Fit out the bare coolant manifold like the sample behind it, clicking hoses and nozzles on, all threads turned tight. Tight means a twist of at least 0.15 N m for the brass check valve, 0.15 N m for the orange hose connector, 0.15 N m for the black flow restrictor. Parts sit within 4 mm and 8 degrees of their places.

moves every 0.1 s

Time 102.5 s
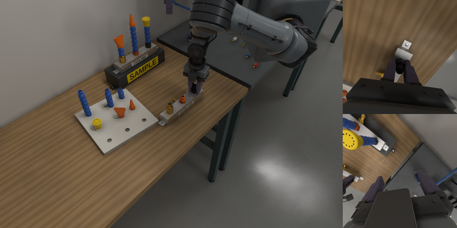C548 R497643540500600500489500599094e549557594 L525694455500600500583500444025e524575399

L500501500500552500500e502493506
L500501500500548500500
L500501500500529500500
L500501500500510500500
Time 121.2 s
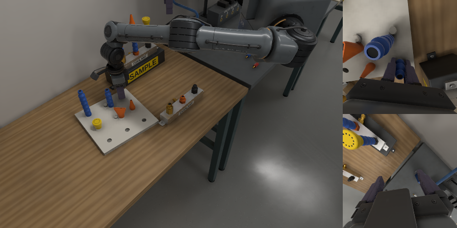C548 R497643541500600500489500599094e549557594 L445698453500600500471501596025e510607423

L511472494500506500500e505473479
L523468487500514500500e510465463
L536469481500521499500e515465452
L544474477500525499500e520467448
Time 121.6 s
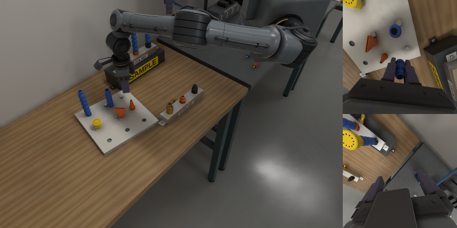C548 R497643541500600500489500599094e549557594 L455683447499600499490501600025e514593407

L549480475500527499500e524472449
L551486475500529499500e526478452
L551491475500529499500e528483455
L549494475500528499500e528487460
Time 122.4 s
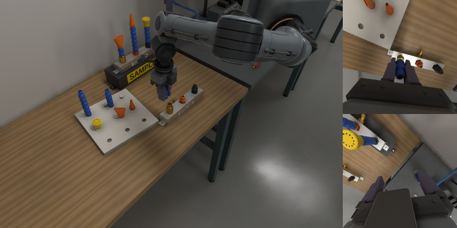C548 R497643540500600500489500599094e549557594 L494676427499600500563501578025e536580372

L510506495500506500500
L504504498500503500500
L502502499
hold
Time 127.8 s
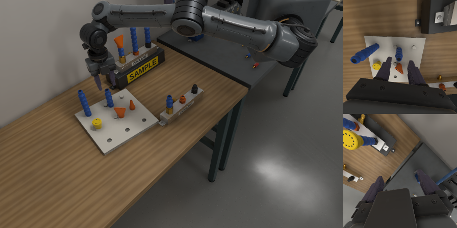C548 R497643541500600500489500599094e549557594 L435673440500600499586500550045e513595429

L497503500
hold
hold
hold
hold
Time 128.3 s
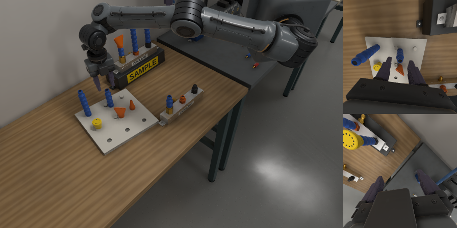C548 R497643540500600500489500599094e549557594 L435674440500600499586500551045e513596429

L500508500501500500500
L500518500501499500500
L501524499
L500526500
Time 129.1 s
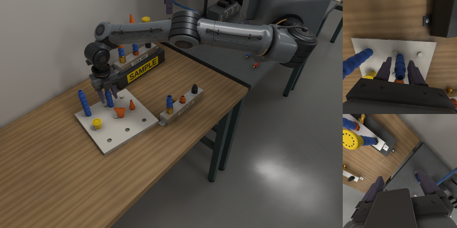C548 R497643540500600500489500599094e549557594 L435691440500600500586500551045e511606427

L500508500
hold
hold
L500500500500500500470
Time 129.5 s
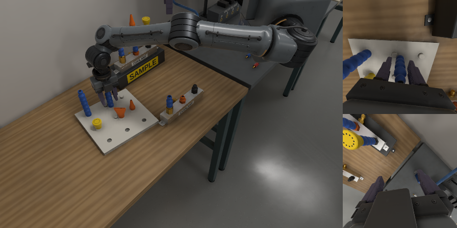C548 R497643540500600500489500599094e549557594 L435693440500600500586500551045e511607427

hold
hold
hold
hold
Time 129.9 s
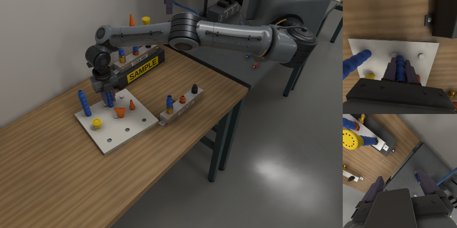C548 R497643540500600500489500599094e549557594 L435693440500600500586500551024e511607427

hold
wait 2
L500493501
L501485501
L507477501500499500500e502482490
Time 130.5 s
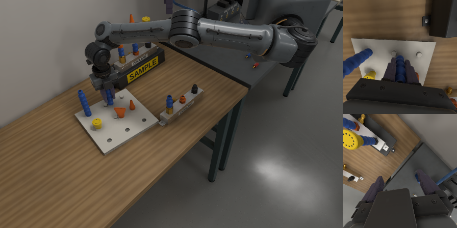C548 R497643541500600500489500599094e549557594 L435689440500600500586500551024e511605427

L517473502500498500500
L531474504500497500500
L543476506500496499500
L551478508500496499500
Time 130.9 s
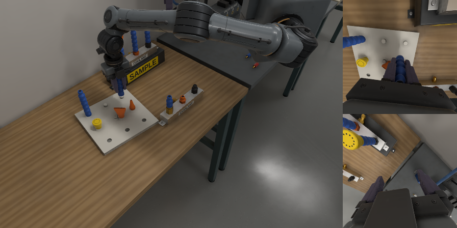C548 R497643540500600500489500599094e549557594 L451678442499600500583501556024e515590411

L555483510500495499500
L558488510500494499500
L559491510501494499500
L559493510501495499500e516488473
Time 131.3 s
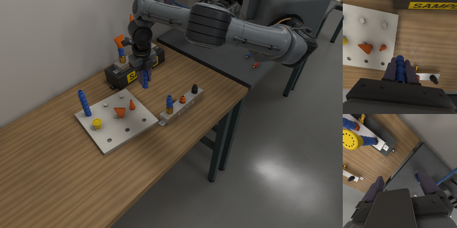C548 R497643540500600500489500599094e549557594 L476672447499600500578501562024e522583393

L559495510500495499500e516486481
L560497510500494498500e513491484
L560499509500494498500e509496486
L558500509500494499500e506498489
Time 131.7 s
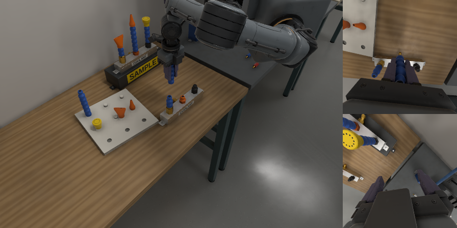C548 R497643540500600500489500599094e549557594 L499670450499600500574501568024e528579386

L556503509500495499500e504499494
L548505508500496498500e502499498
L539506507500496498500
L526506505
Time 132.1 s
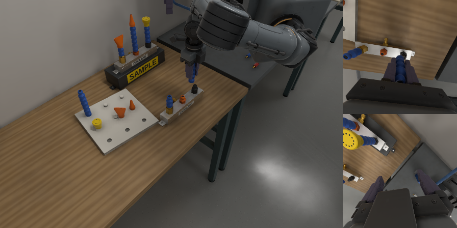C548 R497643540500600500489500599094e549557594 L522672454499600500569500573024e529578384

L515506503500498499500
L508505501
L504503501
hold
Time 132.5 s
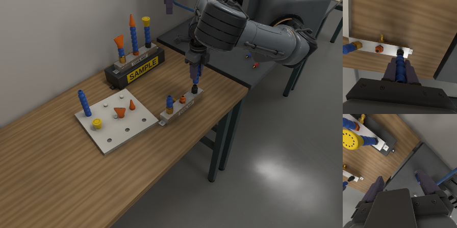C548 R497643540500600500489500599094e549557594 L525674455500600500568500574024e528579385

hold
hold
L500507500
L500514501
L500513501
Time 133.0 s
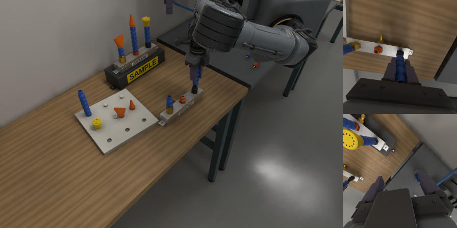C548 R497643540500600500489500599094e549557594 L525677455500600500568500574024e526581386

L500509501
L500508500
L500507500
L500506500
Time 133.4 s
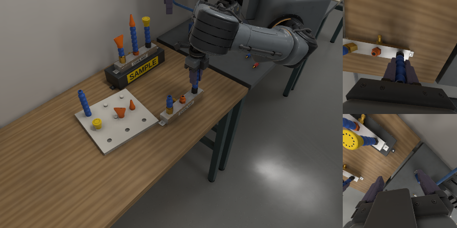C548 R497643540500600500489500599094e549557594 L525680455500600500568500574024e525583387

L500506500
L500508500
L501510500
L501510500
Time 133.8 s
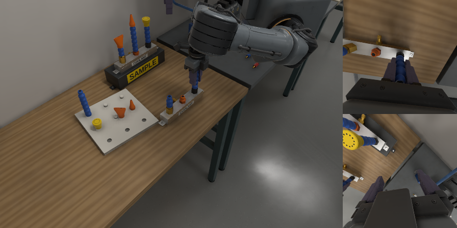C548 R497643540500600500489500599094e549557594 L525681455500600500568500574024e524584387

hold
hold
L501504500
L501499500
L501498500
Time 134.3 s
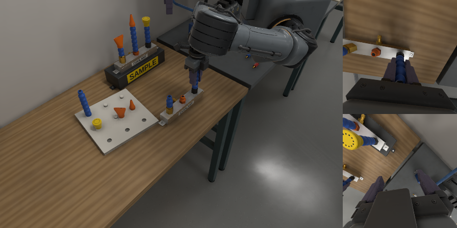C548 R497643541500600500489500599094e549557594 L525681455500600500568500574024e524584387

hold
L501497500
hold
hold
L501499500
L501500500500500499520
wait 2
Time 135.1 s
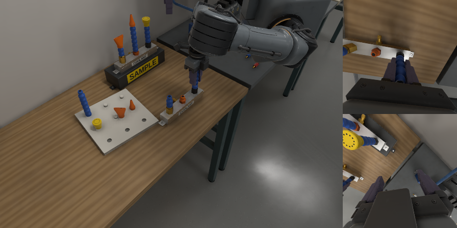C548 R497643540500600500489500599094e549557594 L525681455500600500568500574024e524584387

hold
hold
hold
L499498500
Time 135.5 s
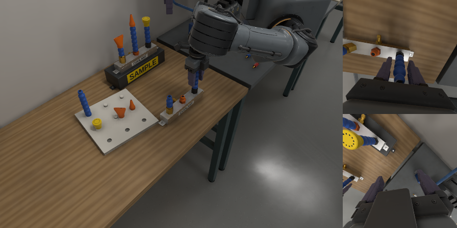C548 R497643540500600500489500599094e549557594 L525681455500600500568500574044e524584387

L499491500
L500482499e509485497
L500476499e511482496
L500472500
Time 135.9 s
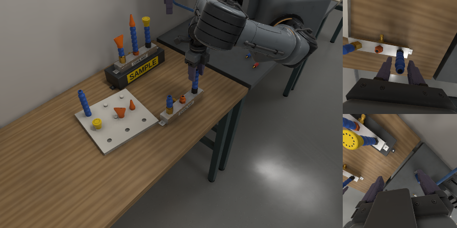C548 R497643540500600500489500599094e549557594 L525673455500600500568500574044e528579386

L500473500
L498476500
L487482498501498501500
L474487494503497503500
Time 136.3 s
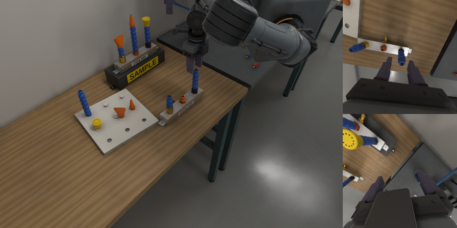C548 R497643541500600500489500599094e549557594 L522664454500600501567500574044e532574383

L459490490504495505500e513493488
L448492488505493507500e513492490
L441493487506492508500e507501490
L438495485506491508500e501508491
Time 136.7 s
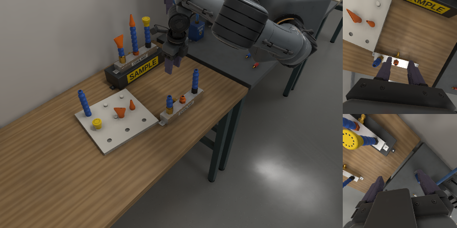C548 R497643540500600500489500599094e549557594 L497659449488599509558499582044e536573378

L437497485505491508500e498509494
L437497485505492509500e494512497
L437498485505492510500e491515499
L437499485504491509500
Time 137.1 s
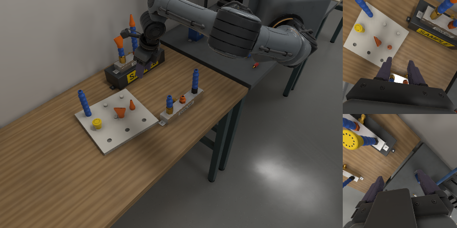C548 R497643540500600500489500599094e549557594 L469658442475596514547500588044e534578376

L437499485504491509500
L437499485504492510500
L437501485504492510500
L438501485503491510500
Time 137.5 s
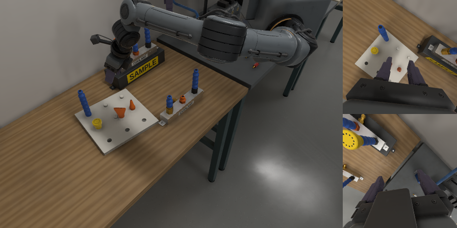C548 R497643540500600500489500599094e549557594 L441658435460590515535499594044e528584380

L439502485503492510500
L442503486503492510500e485512518
L451504488502493509500e486512518
L461505491501495507500
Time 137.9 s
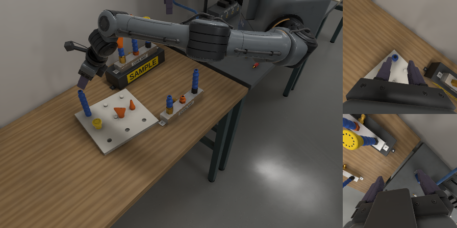C548 R497643540500600500489500599094e549557594 L417659429448584513525500597044e522590387

L474506494501496505500
L485506498
L493505499
L497503501500500501500
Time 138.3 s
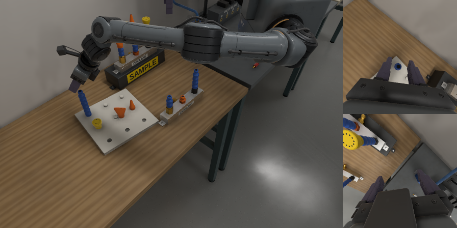C548 R497643540500600500489500599094e549557594 L411661428445582513522500597044e519593391

hold
L500500500
hold
hold
L501507500
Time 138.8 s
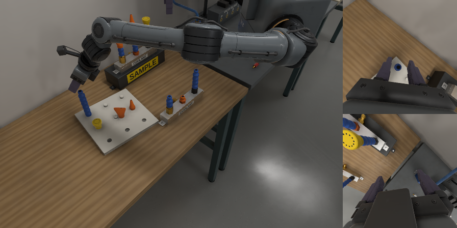C548 R497643540500600500489500599094e549557594 L411661428444582513522500598044e519594391

L501515499
L502521499500499500500
L501523500
L501524501
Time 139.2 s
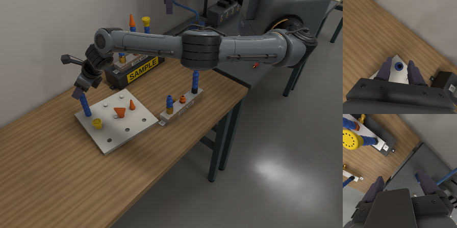C548 R497643540500600500489500599094e549557594 L412671428444582512521500598044e518598390

L500524500
L500523500
L500523500
L500518500
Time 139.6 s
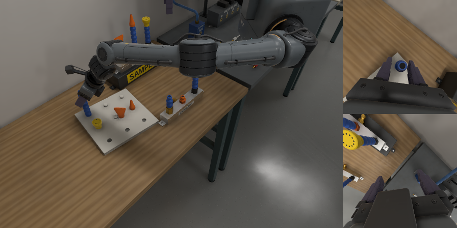C548 R497643540500600500489500599094e549557594 L412681428444582512521500598044e517603390

L500513500
L500506500
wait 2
L500500500500500500470
hold
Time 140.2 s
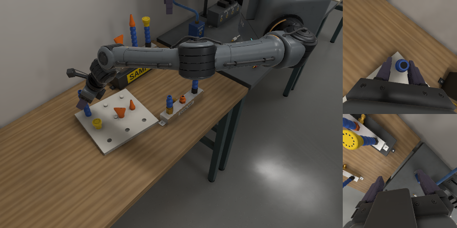C548 R497643540500600500489500599094e549557594 L412683428444582512521500598044e517605390

hold
hold
hold
hold
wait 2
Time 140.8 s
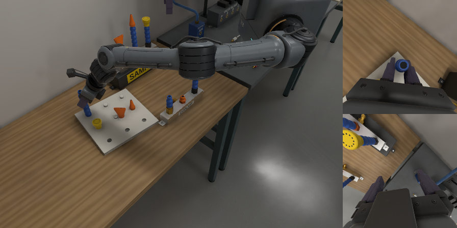C548 R497643540500600500489500599094e549557594 L412683428444582512521500598027e517605390

L500493500
L502485500500501500500
L512478502500506500500
L525476504500512500500
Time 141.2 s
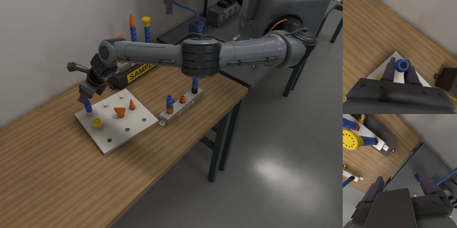C548 R497643541500600500489500599094e549557594 L416676429444582516528500596027e518602387

L541477507500519499500e524477466
L553480510500525499500e530479461
L559482511500528500500e533483461
L562485511501529499500
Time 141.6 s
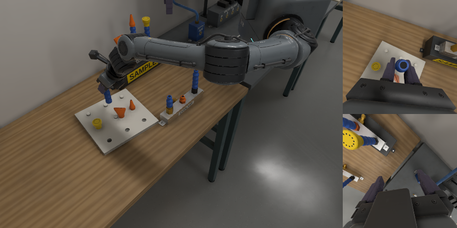C548 R497643540500600500489500599094e549557594 L436668432452582532557501582027e531593371

L563488511501529499500
L563489511500529499500
L564491511500529499500
L565493510500530499500e527494481
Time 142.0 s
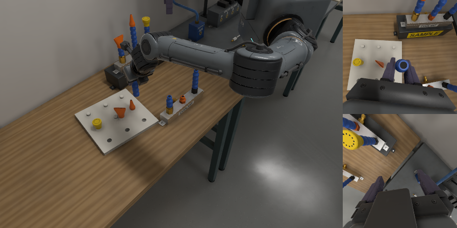C548 R497643541500600500489500599094e549557594 L467663437473582551589501546027e544590358

L565494509500530499500e524495485
L565496509500529499500e521497487
L563499509500529499500e518497489
L560502508500528499500e513498493
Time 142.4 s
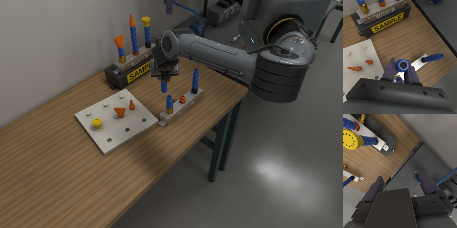C548 R497643540500600500489500599094e549557594 L492661440495582557600501508027e554589352

L551505506500523499500e509500495
L539508504500518499500e505501496
L524510502500512499500e500502499
L512510501500506500500e499502500
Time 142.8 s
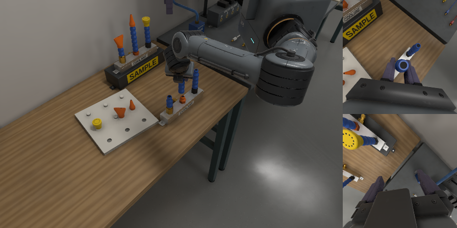C548 R497643540500600500489500599094e549557594 L510665442511582556598500480027e557589350

L505506501e499501500
L502503500500501500500e499500500
hold
L500500500
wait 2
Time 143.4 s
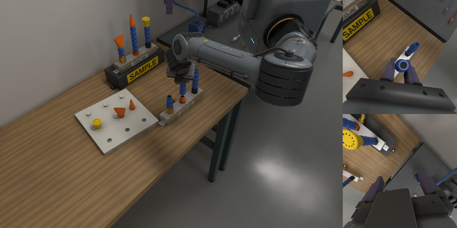C548 R497643540500600500489500599094e549557594 L512666442512582556598500478027e556589350

L499507500501500499500
L499513500
L500513500
L500510500
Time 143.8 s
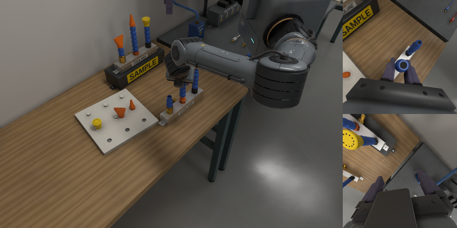C548 R497643541500600500489500599094e549557594 L511670442513581557598500478027e555591350

L500507500
L500506500
L500506500e498509499
L500506500e498511498
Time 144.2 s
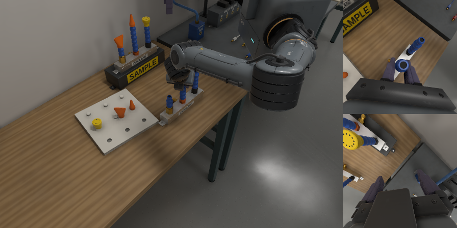C548 R497643540500600500489500599094e549557594 L511673442513581557598500478027e554594350

L500507500
L501509500
L501509500
hold
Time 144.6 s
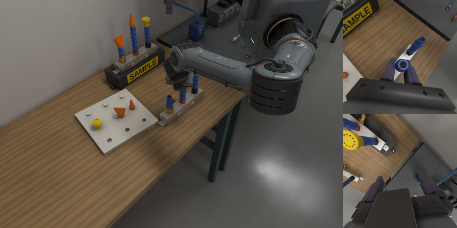C548 R497643540500600500489500599094e549557594 L511674442513581557598500478026e554595350

hold
L501503500
L502499500
L501498500
hold
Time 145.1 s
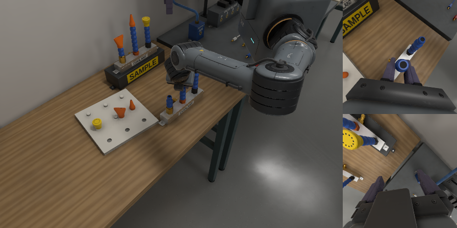C548 R497643541500600500489500599094e549557594 L511674442512581557598501478026e554595350

hold
hold
hold
L500499500
L500500500500500499522
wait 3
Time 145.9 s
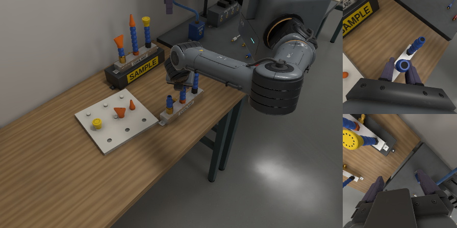C548 R497643540500600500489500599094e549557594 L511673442512581557598500478032e554595350

hold
hold
L500499500
L500491500
L500483500
